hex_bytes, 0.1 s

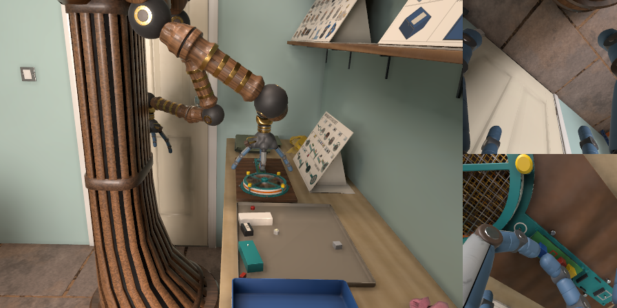R 154 575 1530, 0 100 0, 3 0 100, 7, tips 0 -13 163, 131 0 169, 0 14 163, -131 0 169. L -441 611 1898, 0 100 0, -1 0 -100, 195, tips 0 110 179, 110 0 179, 0 -110 179, -110 0 179. Base. Camera 611, 1 31 95, 100 -2 0

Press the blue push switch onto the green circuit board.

800800800800800800F548007D181780080080080084781E800800800800800800800800800000800800800800800800800800800800800800800800800
